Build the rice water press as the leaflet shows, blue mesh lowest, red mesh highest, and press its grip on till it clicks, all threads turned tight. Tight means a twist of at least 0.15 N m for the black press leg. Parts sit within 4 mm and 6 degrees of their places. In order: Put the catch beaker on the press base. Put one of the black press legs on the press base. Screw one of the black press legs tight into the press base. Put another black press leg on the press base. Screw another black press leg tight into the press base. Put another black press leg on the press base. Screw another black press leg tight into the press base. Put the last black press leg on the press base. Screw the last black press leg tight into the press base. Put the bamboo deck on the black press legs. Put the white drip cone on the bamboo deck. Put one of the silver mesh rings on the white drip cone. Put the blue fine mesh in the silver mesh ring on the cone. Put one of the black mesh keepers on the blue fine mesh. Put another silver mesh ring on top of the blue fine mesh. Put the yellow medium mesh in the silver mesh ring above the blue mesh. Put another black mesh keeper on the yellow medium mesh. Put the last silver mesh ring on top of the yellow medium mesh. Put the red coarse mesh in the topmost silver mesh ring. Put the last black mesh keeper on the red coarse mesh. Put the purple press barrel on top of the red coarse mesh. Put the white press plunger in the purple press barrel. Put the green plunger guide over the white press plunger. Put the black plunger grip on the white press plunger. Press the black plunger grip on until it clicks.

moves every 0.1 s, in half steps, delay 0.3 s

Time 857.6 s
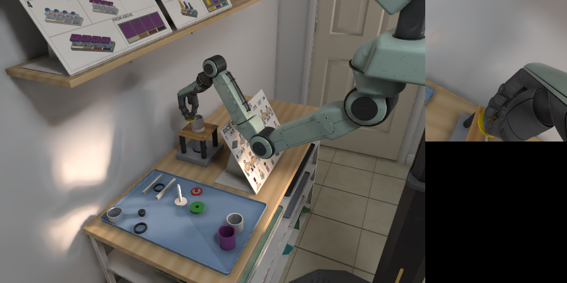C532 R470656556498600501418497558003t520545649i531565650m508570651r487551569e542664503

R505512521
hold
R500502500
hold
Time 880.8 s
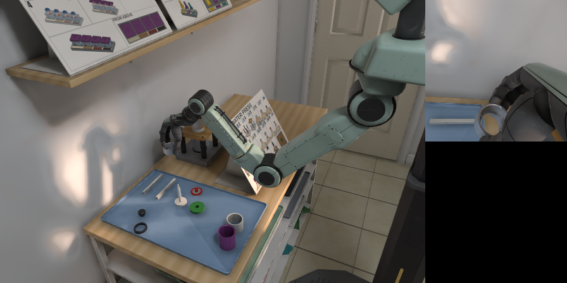C532 R452670519476596488443496582051t519520649i531590650m508590650r487551568e542677479

R544462590499500499500
R539468594499498499500
R538474598499498499500
R535482599499498499500
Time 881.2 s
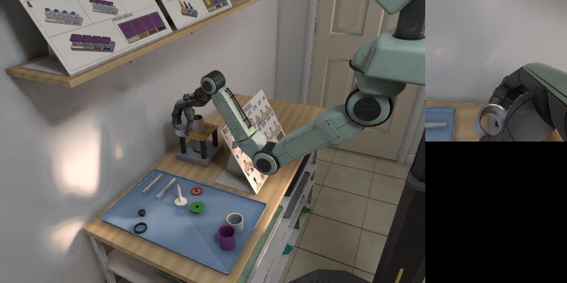C532 R463660538477597487443497582051t519520649i531590650m508590650r487551568e543673491

R531490597499498499500
R524500585500498500500
R515510562500498500500
R510514535
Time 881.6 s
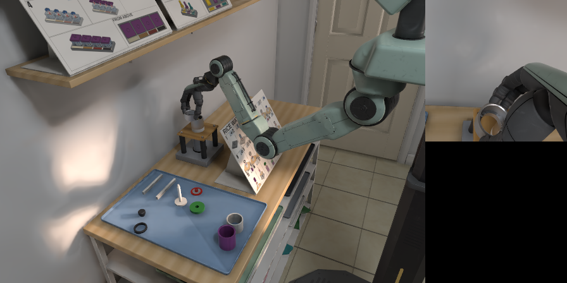C532 R471655559479597485442500581051t519520649i531590650m508590650r487551568e546666505

R503506514
hold
Rt502514498r499501500
hold
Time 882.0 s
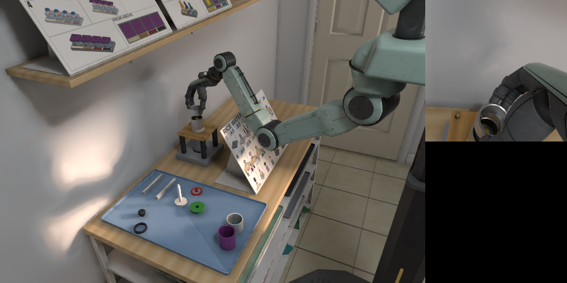C532 R474657571479597484440501580051t519520649i531590650m508590650r487551568e550662513

R500504497503500497500
R500512492506500494500
R501518490506500494500
R500518494
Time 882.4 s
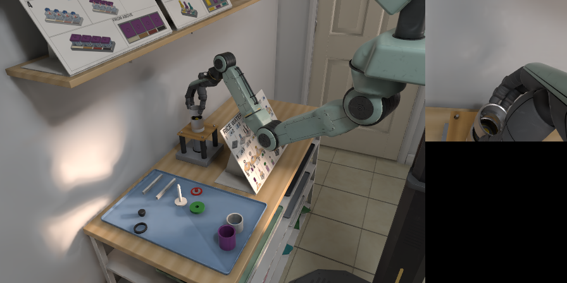C532 R474657571479597485441500581051t520520649i531590650m508590650r486552568e550662513

R500516500
R500514503
R500510503
hold
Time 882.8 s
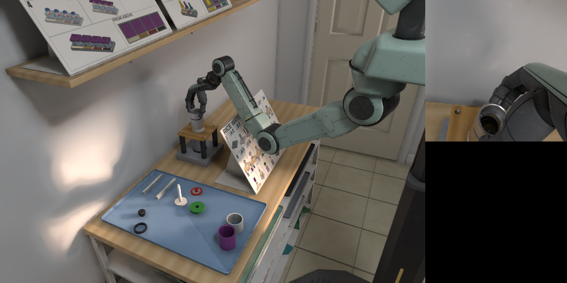C532 R474661570483598488441499580051t520520649i531590650m508590650r486552568e550665511

Rt500513498
hold
hold
Rt500507499i499497499m500497499
R500498500t500501500i500501500m500500501
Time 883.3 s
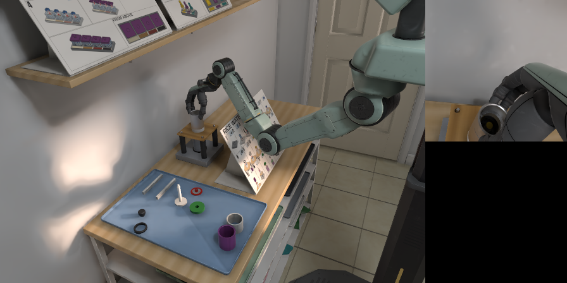C532 R474663571482598488441499580051t520520649i531590650m508590649r486552568e550666510

R500496500t500499500m500501500
Rm500501500
R501492499t500499500i500501500m500501499
R501486499t500499500m500501500
R500472500t500495500i500506500m500505500r500500501
R500462500t500494500i500507500m500507500r500498505
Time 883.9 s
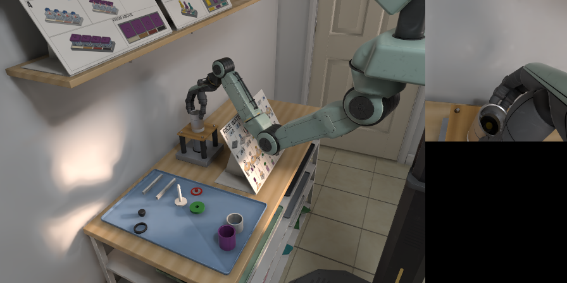C532 R474662571483598488441500580054t520518649i531591650m508591650r486552568e550665510

R500464500t500496500r501497508
R500470500t499499500r501497508
R500482500r500499506
Rr500500504
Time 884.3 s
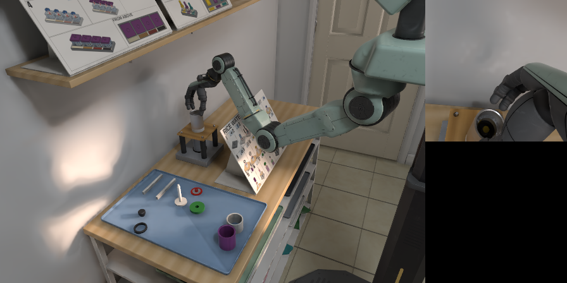C532 R474657570482598488441499580063t520514649i531596650m508596650r486551569e548662512

hold
hold
R493490476503492500500t500504500i499496500m500497500r500500501
R485482449507486498500t500508500i499493500m500493500
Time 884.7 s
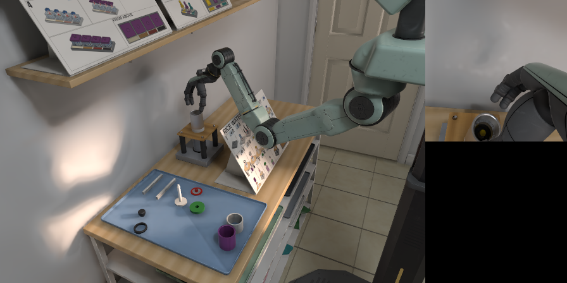C532 R474653570483598488441499580067t519513649i531599650m508599650r486548578e547660513

R476494424508488497500t500510500i500490500m500490500
R473516407508490497500t500511500i500489500m500489500
R475536403508492497500t500510500i500490500m500490500
R479546407507496496500t500508500i500495500m500495500
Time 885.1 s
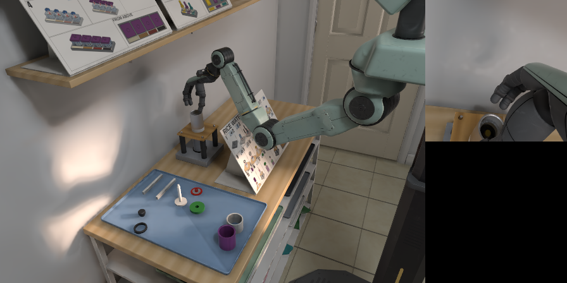C532 R473651565483598489436498577060t519516649i531595650m508596650r487549580e546661511

R485556410506498494500t500502500i500497500m500497500
R488562412506498494500t500499500i500499500
R492566417503498494500t500505498i500495499m500496499r500500499
R497570419503498494500t500501500i500499500m500499500r500499500
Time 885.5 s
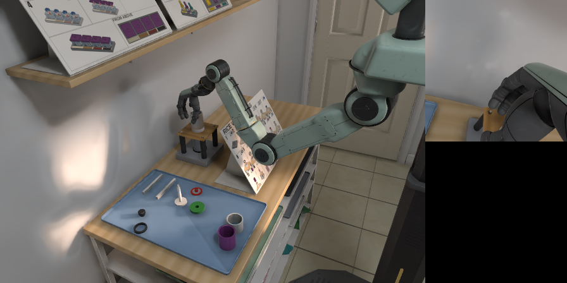C532 R467657545486599495432494573036t520528649i531583650m508583650r487549580e544670497

R503572422503494491500t500503500i500499500m500499500r500500499
R507572424503492491500t501509498i499496499m500496499r500500497
R512576425501488493500t500499500i500501500m500501500r500500501
R516578429501484493500t500497501
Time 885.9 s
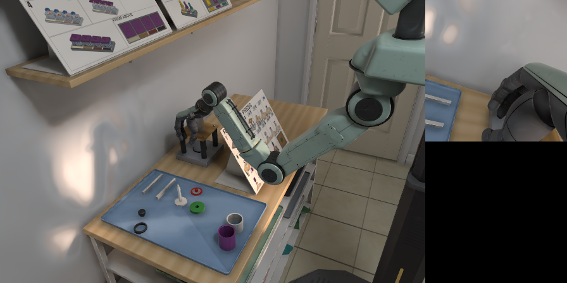C532 R466672526490600499431494572030t520531648i531580649m508581649r487548579e548680482

R520576436498480493500m500503501r500500502
R519576443498478493500
R515566462500484494500
R510550479500490497500
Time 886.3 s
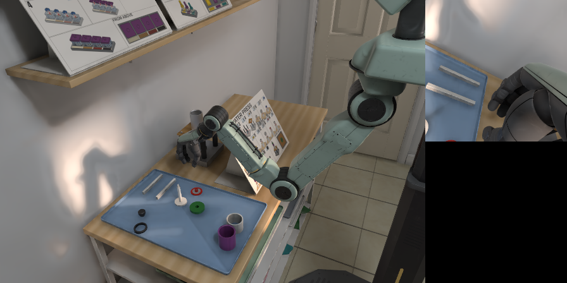C532 R469689510496600500425497566029t520532648i530581649m508581649r487548579e557690471

R504526493500494500500
R501508499
hold
hold
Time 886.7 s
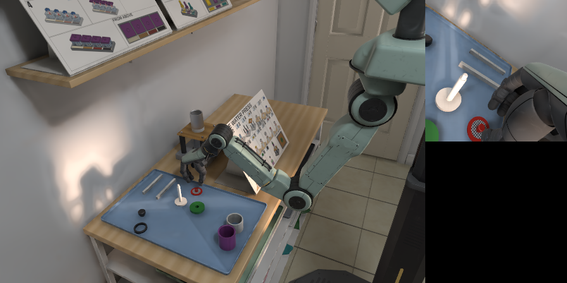C532 R472703501500600500417500556033t520530649i531582650m508582650r487548580e567695466

R500520500t500505500i500498500m500497500
R501540501t500507500i500496500m500495500
R503542500m500495500
R501530499t500505500i500496500m500495500
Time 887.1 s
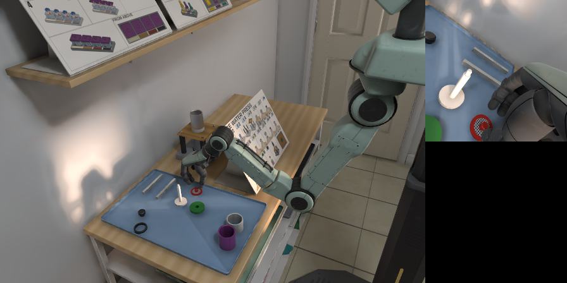C532 R473704500500600500416500555032t520530649i531582650m508582650r487548580e568696465

R500514500t500505500i500496500m500495500
R500504500t500505500i500496500m500495500
Rt500500499i500496500m500495500
Ri500496500m500495500
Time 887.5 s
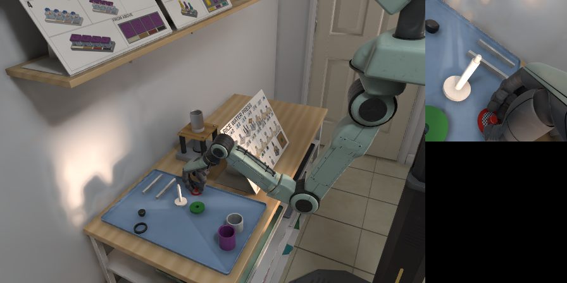C532 R473712500500600500416500555020t520537649i531577650m508576650r487548580e572697464

Ri500496500m500495500
Ri500496500m499500500
Rt500499500i500496500m500501500
Ri500496500
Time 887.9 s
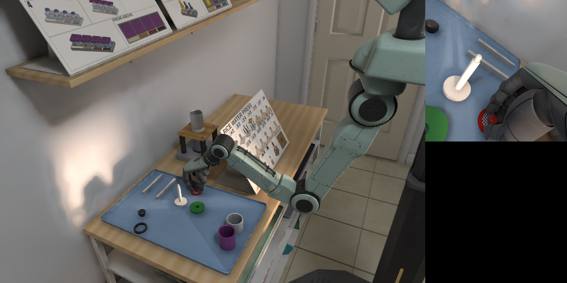C532 R473712500500600500416499555014t520538648i531572650m508570650r487548580e572697464

Ri500495500
Ri500495500
Rt500503499i500499499m500498499
R500504500499500499500t501507499i499498499m500496499r500500497
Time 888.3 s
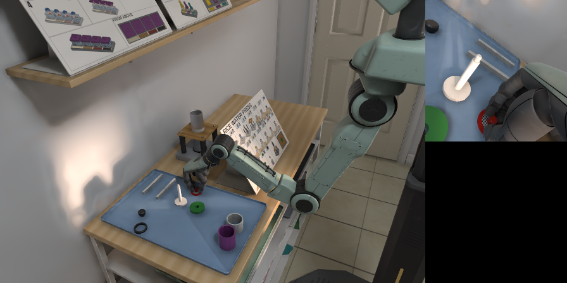C532 R473712500500600500416499555013t519537648i531567650m508570650r487548580e572697464

Rr500500496
hold
R503494500t500503499i500498499m500497499r500500496
R503488500t500503499
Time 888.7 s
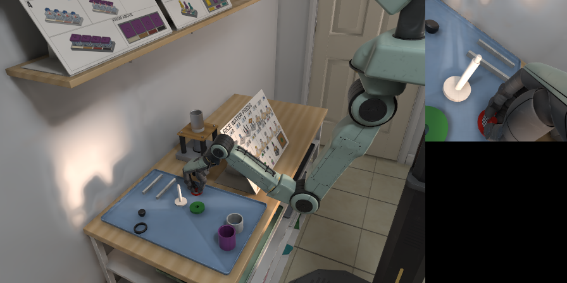C532 R473712500500600500416500555007t520541648i531565650m508568649r487548578e572697464

R499480501t500504499r500500497
R497478500r500501497
R500486500r500501497
Rm499497499
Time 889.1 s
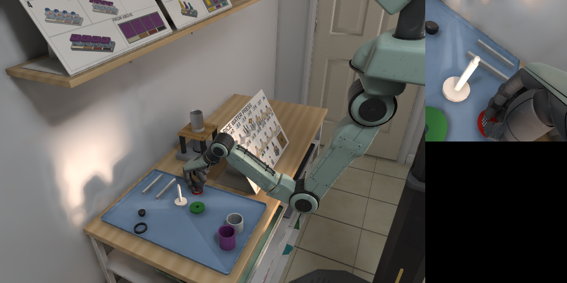C532 R473711500500600500416500555005t520542648i531564649m509568649r487548574e571697464

Rr500501498
hold
R500496500
R497474503
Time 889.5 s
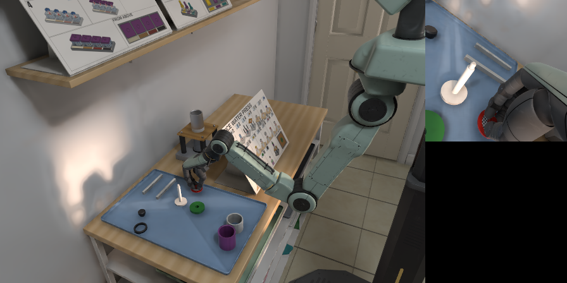C532 R473708500500600500416500555005t520542648i531564649m508567650r487549570e570696465

R494448509
R488428521501502501500
R485416536503502503500
R485414547
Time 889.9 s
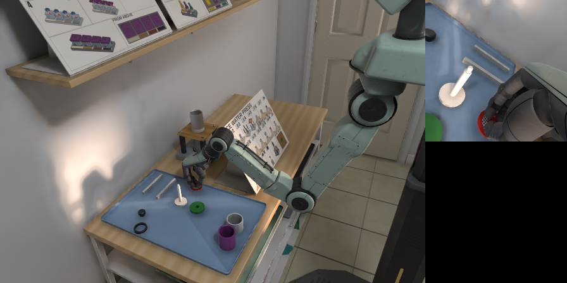C532 R473704501500600500416500555005t520542648i531564649m508567650r487550569e569696465

R485418555500498503500
R488424561
R491426567501498501500
R494430569501498501500
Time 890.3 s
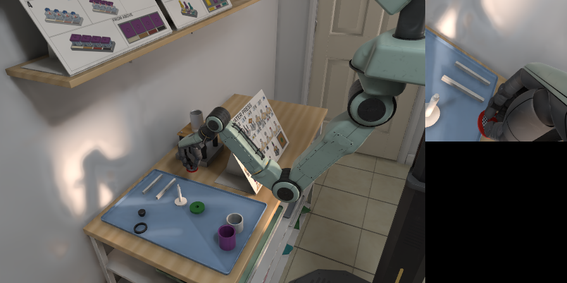C532 R469686509498600501417498555005t520542648i531564649m508567650r487550569e558690472

R497434572501496501500
R498436576
R501438579501498501500
R504444582501498501500
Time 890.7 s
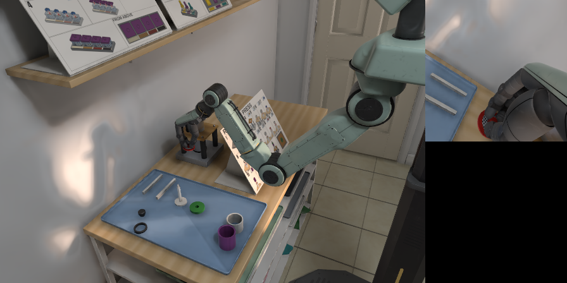C532 R467670524497600501416497554005t520542648i531564649m508567650r487550569e548680483

R507450585500498500500
R510456588
R513462590500500500500
R518476590500502497500
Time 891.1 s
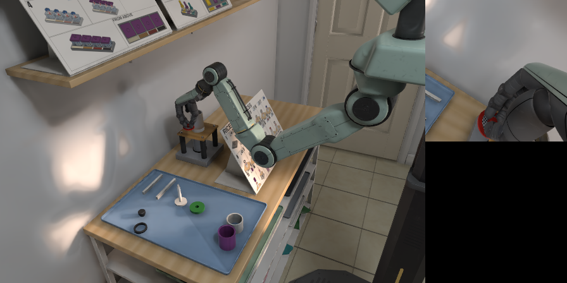C532 R468657542497600502415496552005t520542648i531564649m508567650r487550569e542669496

R521490585500504497500
R519506566499506499500
R513514544499506499500
R507512521
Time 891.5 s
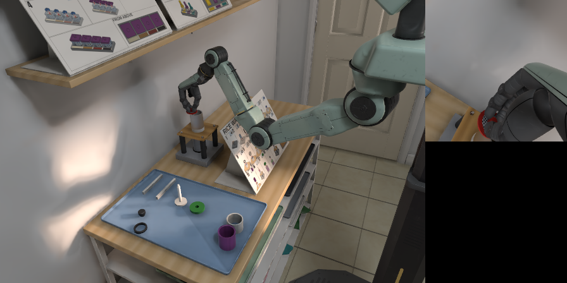C532 R471651562499600501415499552005t520542648i531564649m508567650r487550569e542658510

Rt499504499r500501500
hold
hold
R500512497501500499500
